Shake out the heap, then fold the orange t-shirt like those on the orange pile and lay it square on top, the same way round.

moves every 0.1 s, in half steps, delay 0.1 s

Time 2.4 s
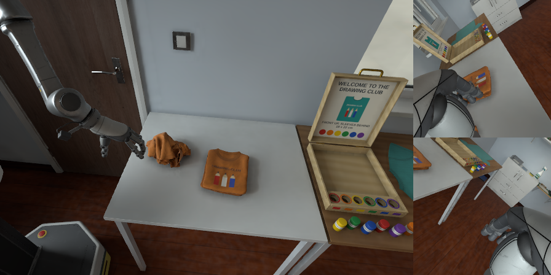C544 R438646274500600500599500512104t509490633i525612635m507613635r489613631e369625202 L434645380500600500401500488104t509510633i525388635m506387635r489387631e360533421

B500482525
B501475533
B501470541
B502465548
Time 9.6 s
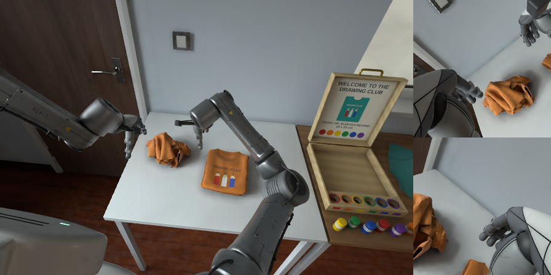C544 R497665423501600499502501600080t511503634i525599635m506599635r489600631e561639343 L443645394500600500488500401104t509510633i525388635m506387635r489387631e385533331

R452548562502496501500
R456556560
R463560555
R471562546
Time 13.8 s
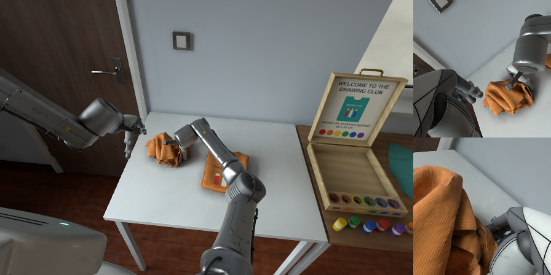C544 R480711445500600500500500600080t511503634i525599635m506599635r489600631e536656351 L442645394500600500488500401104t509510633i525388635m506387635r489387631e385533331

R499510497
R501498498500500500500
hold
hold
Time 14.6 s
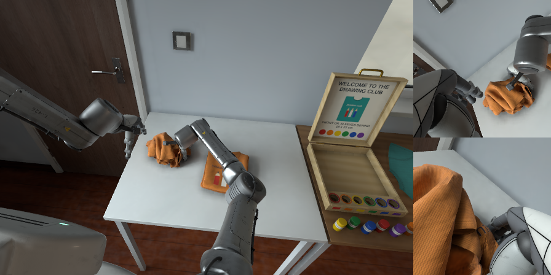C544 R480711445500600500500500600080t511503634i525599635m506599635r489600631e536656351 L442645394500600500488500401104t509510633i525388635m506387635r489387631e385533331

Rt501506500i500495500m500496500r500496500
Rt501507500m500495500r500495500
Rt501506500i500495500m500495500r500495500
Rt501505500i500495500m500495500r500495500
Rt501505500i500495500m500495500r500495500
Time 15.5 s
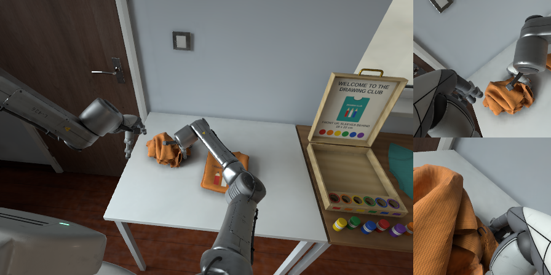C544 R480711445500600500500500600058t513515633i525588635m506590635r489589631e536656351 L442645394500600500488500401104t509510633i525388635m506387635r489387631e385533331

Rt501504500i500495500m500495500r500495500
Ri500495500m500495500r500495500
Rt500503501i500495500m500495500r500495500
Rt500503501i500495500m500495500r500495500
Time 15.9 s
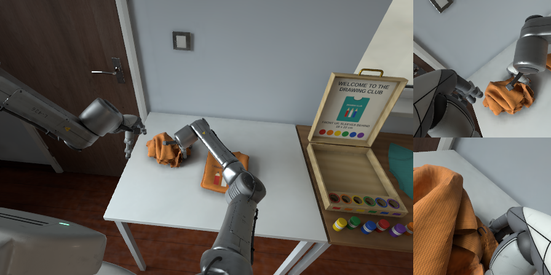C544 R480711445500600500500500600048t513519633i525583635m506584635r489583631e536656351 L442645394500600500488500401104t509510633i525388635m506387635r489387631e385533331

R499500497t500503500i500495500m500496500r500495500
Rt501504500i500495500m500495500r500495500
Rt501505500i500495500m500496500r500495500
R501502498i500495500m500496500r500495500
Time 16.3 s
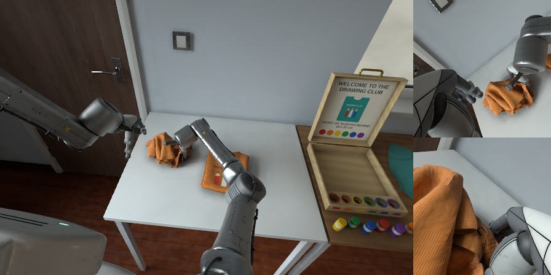C544 R480710444500600500500500600040t514522634i525577635m506578635r489577631e536656351 L442645393500600500488500401104t509510633i525388635m506387635r489387631e385533331

Rt501505500i500495500m500496500r500495500
Rt501506500i500495500m500496500r500495500
Ri500495500m500495500r500495500
R500500500t501506500i500495500m500495500r500495500
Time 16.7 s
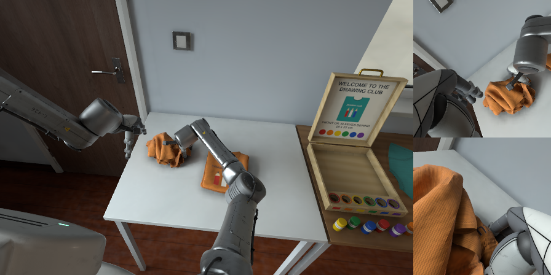C544 R480710444500600500500500600030t514525635i525570635m506572635r489570631e536656351 L442645393500600500488500401104t509510633i525388635m506387635r489387631e385533331

Rt501507500i500495500m500495500r500495500
Rt501507500i500495500m500495500r500495500
R499502497t501507500i500494500m500495500r500495500
Rt501507499i500494500m500495500r500495500
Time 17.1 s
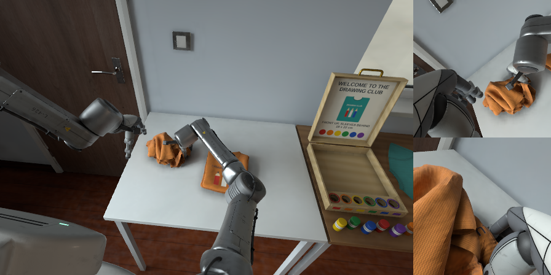C544 R480710445500600500500500600020t515530635i525565636m506567635r489564631e536656352 L442645394500600500488500401104t509510633i525388635m506387635r489387631e385533331

R499500497t501508499i500494500m500495500r500495500
Rt501508500i500494500m500495500r500495500
Rt501506500i500493500m500495500r500494500
R499502497t501506500i500493499m500495500r500494500
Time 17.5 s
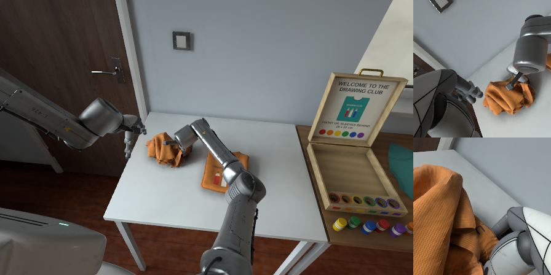C544 R480710445500600500500500600006t516537635i525558636m506560636r489557632e536656352 L442645394500600500488500401104t509510633i525388635m506387635r489387631e385533331

Rt501508499m500494499r500495500
Rt501508499m500494499
Rt501504499i499498499m500493499
Rt502513496i498493498m500496498
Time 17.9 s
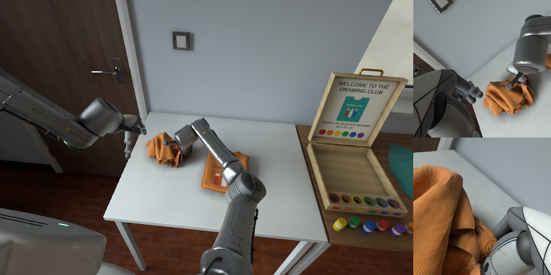C544 R480710444500600500500500600002t516538636i526555636m506557636r489552632e536656352 L442645393500600500488500401104t509510633i525388635m506387635r489387631e385533331

R499502497t503525491i496487495m500494496
Rt505536485i495481492m500491494
Rt505537484i494480491
Rt505536484
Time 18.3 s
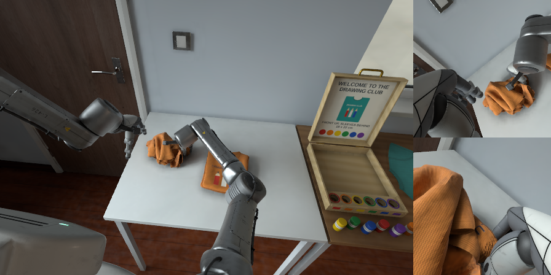C544 R480710444500600500500500600000t517539635i524555636m507556636r489552632e536656352 L442645394500600500488500401104t509510633i525388635m506387635r489387631e385533331

Rt505536484
Rt505536484
Rt505536483m498488494
Rt505536483
Rt505536483
Rt505536484
Rt505536484
Rt505536484
Rt505536483
Rt505536483
Rt505536484
Rt505536484
Rt505536484
Rt505536483
Rt505536483
Rt505536484
Rt505536484
R500502500t505536484
Rt505536484
Rt505536483
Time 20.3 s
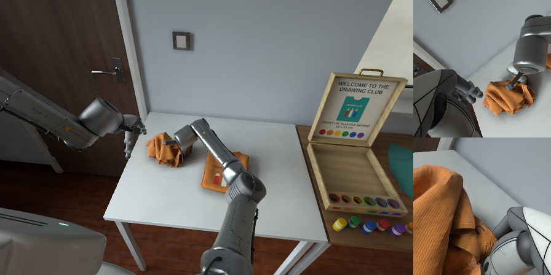C544 R480710445500600500500500600000t517540635i526554636m508557636r489552632e536656352 L442645393500600500488500401104t509510633i525388635m506387635r489387631e385533331

Rt505536483
Rt505536483
Rt505536484
R499500497t505536484
Rt505536484
Rt505536484
R499502497t505536484
Rt505536484
Rt505536484
Rt505536484
Rt505536484
Rt505536484
Rt505536484
Rt505536484
R499496497t505536484
R499488497t505536483
R499474497t505536484
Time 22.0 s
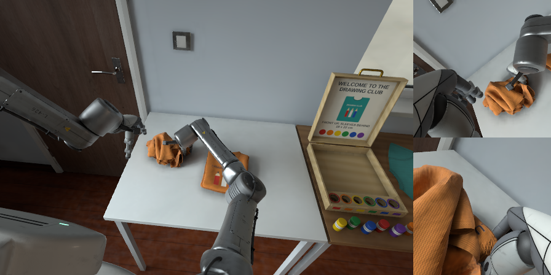C544 R480710444500600500500500600000t517540635i526554636m508557636r489552632e536656352 L442645394500600500488500401104t509510633i525388635m506387635r489387631e385533331

R500456496t505536484
R500440493t505536484
R498426492t505536484
R498418492t505536484
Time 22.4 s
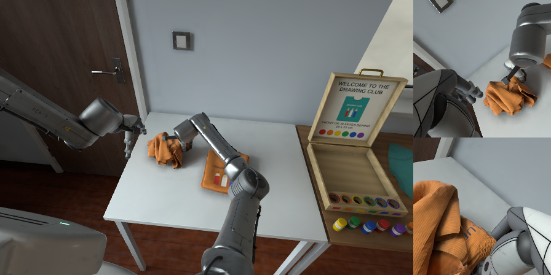C544 R480701444500600500500500600000t517540635i526554636m508557636r489552632e538652352 L442645394500600500488500401104t509510633i525388635m506387635r489387631e385533331

R497414489504500500500t505536484i493480491e511470504
R497414489512500500500t505536484
R498416487513500501500t505536484
R495416488513498501500t505537483
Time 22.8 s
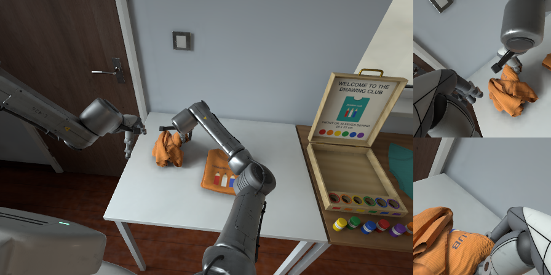C544 R479684442500600506500494600000t517540636i527554636m508557636r489552632e542645353 L442645394500600500488500401104t509510633i525388635m506387635r489387631e385533331

R495416488514498499500t505537483
R494416487514500499500t505536483e511472502
R495416485513500501500t505536483e508474502
R493420484512500500500t505536484e505472503
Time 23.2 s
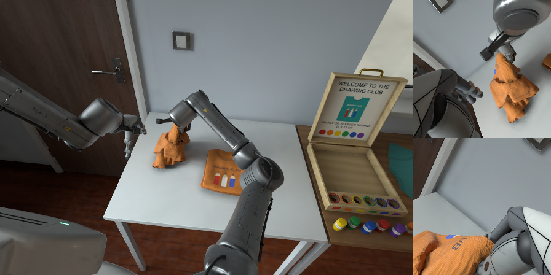C544 R478664440500598517500483598000t517540635i527554636m508557637r489552632e546637353 L442645394500600500488500401104t509510633i525388635m506387635r489387631e385533331

R494426487512500500500t505536484
R494434490512500500500t505536484
R496452491507500500500t505536484
R497466494505500499500t505536484
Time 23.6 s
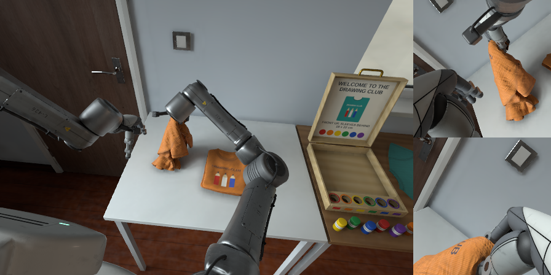C544 R477651438500597525500475597000t517540635i527554636m508557637r489552632e548631353 L442645394500600500488500401104t509510633i525388635m506387635r489387631e385533331

R499484495t505536484
Rt505536484
Rt505536484
Rt505536484
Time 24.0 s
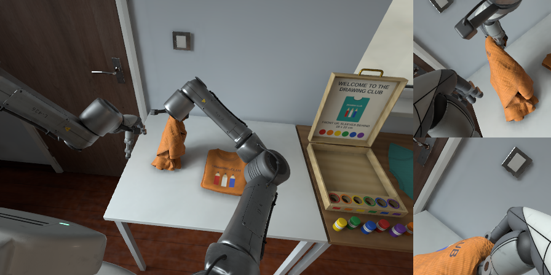C544 R477649438500597526500474597000t517540635i527554636m508557637r489552632e548630353 L442645394500600500488500401104t509510633i525388635m506387635r489387631e385533331

Rt505536484
Rt505536484
Rt505536484
Rt505536484
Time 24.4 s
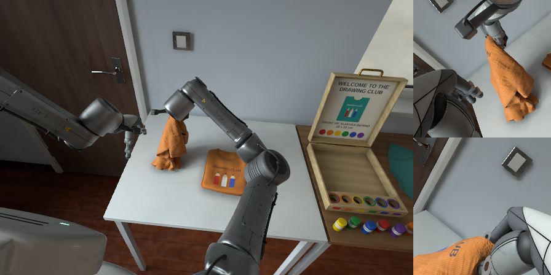C544 R477649438500597526500474597000t517540636i527554636m508557637r489552632e548630353 L442645394500600500488500401104t509510633i525388635m506387635r489387631e385533331

Rt505536484
Rt505536484
Rt505536484
Rt505536484
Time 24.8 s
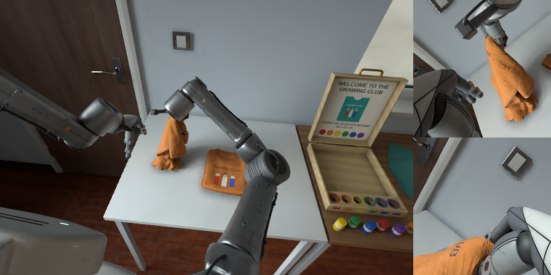C544 R477649438500597526500474597000t517540636i527554636m508557637r489552632e548630353 L442645394500600500488500401104t509510633i525388635m506387635r489387631e385533331

Rt505536484
Rt505536484
Rt505536484
Rt505536484
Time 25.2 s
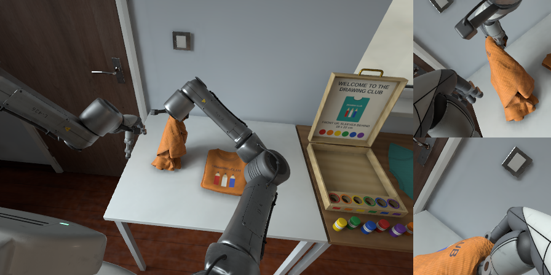C544 R477649438500597526500474597000t517540636i527554636m508557637r489552632e548630353 L442645394500600500488500401104t509510633i525388635m506387635r489387631e385533331

Rt505536484
Rt505536484
Rt505536484
Rt505536484
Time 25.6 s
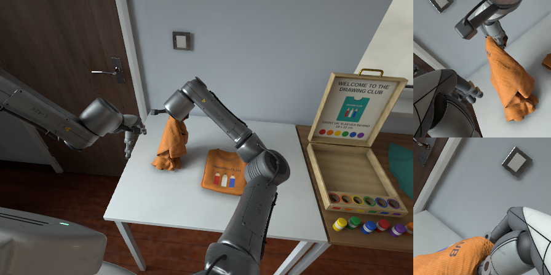C544 R477649438500597526500474597000t517540636i527554636m508557637r489552632e548630353 L442645394500600500488500401104t509510633i525388635m506387635r489387631e385533331

Rt505536484
Rt505536484
Rt505536484
Rt505536484
Rt505536484
Rt505536484
Rt505536484
Rt505536484
Rt505536484
Rt505536484
Rt505536484
Rt505536484
R499490497t505536484 L497498498499500497500
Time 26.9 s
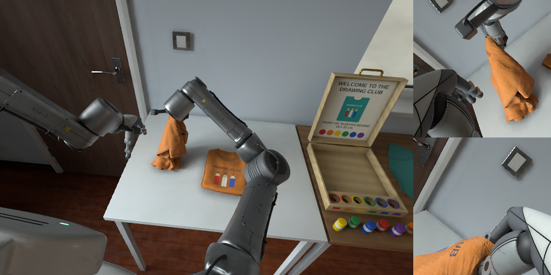C544 R477649438500597526500474597000t517540636i527554636m508557637r489552632e548630353 L442645394500600500488500401104t509510633i525388635m506387635r489387631e385533331

R498480496502500501500t505536484 L491494499501498491500e462514517
R496468495t505536484 L486492501502498485500e425528528
R494456494504500500500t505536484 L477490503500496479500e396544534
R495444492505500499500t505536484 L472490504500496472500e377558532
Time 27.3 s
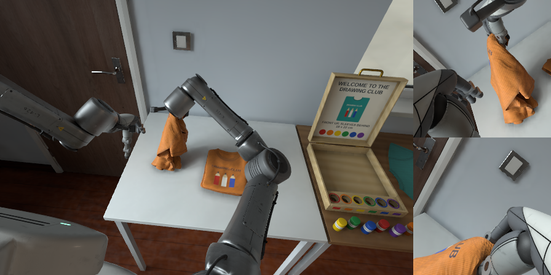C544 R477644438500596527500473596000t517540636i527554636m508557637r489552632e548627354 L441644394509600500489501401104t509510633i525388635m506387635r489387631e372538335

R494434490507500500500t505536484 L469488505500494468500e365572528
R494428490506500501500t505536484 L468486507501494466500e367582521
R496428491506500501500t505536484 L469486505501494463500e375588512
R496428491507500500500t505536484 L469486505501494463500e384590504
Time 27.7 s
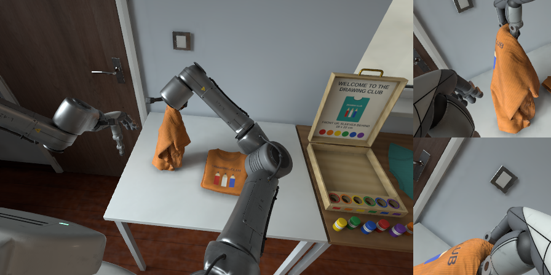C544 R476632436500595531500469595000t517540636i527554636m508557637r489552632e548622354 L436642396529596502493504400104t509510633i525388635m506387635r489387631e351549338

R496428491507500500500t505536484 L468486507501494463500e397586493
R499428490507500500500t505536484 L468486507501494466500
R499430490506500501500t505536484 L469488505501494466500
R499430490506500501500t505536484e489470503 L472488504501494463500
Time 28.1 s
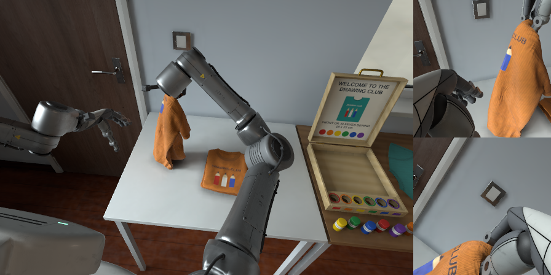C544 R475616435500593536500464593000t517540636i527554636m508557637r489552632e546612354 L429638398554584504500505400104t509510633i525388635m506387635r489387631e325569335

R497428489506500501500t505536484e486470504 L471488506501494463500
R496428491507500500500t505536484e487466502 L471488506501494463500
R498430492507500500500t505536484e488462500 L471488506501494466500
R499430490507500500500t505536484e488468500 L472490504501494466500
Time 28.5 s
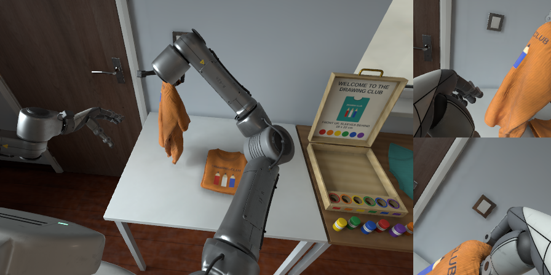C544 R474603434500592540500460592000t517540636i527554636m508557637r489552632e545607355 L425636399571570507505505400104t509510633i525388635m506387635r489387631e316579330

R499430490506500501500t505536484 L474488505501494463500
R499434490506500501500t505536484 L475490504501494466500
R499438490507500500500t505536484 L476492505501496470500e469568482
R499444490t505536484 L480492502500496472500e471576486
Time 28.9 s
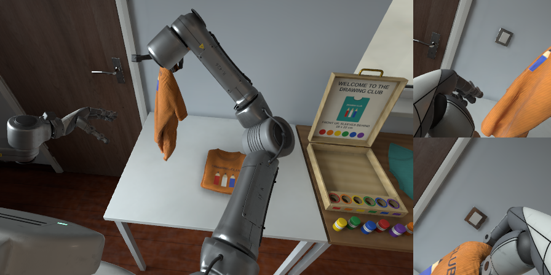C544 R473589433500590544500456590000t517540636i527554636m508557637r489552632e542599354 L419633401585551511511504401104t509510633i525388635m506387635r489387631e307591325

R500448493504500500500t505536484 L484492504500496472500e474586489
R500452493504500500500t505536484 L485492503501496475500e480590491
R500454493504500500500t505536484 L485494503500496477500e481590489
R501452491504500500500t505536484 L485492503501496475500e482594487
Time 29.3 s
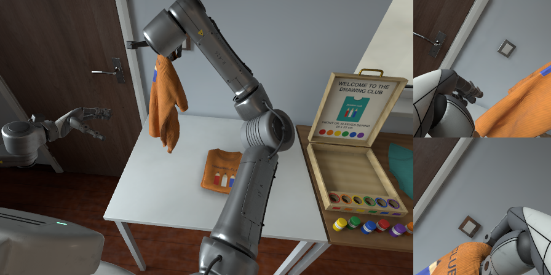C544 R473578432500588547500453588000t517540636i527554636m508557637r489552632e540592354 L415631402593534514514502401104t509510633i525388635m506387635r489387631e301611320

R501448491506500501500t505536484 L482492503502496473500e489598487
R500458493t505536484 L485494503502496478500e494584490
R499468495504500500500t505536484 L489496503501496482500e499566495
R500480496t505536484 L497494501e499540497
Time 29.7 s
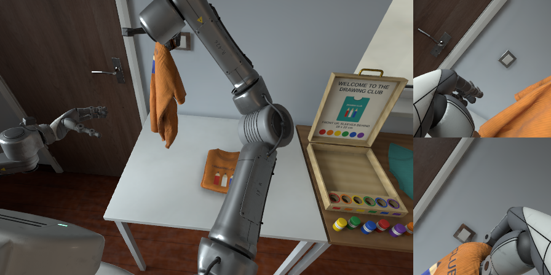C544 R472570431500587549500451587000t517540636i527554636m508557637r489552632e538588353 L411629404597519517517500401104t509510633i525388635m506387635r489387631e299626317

R505492496t505536484 L501498498
Rt505536484
Rt505536484
Rt505536484
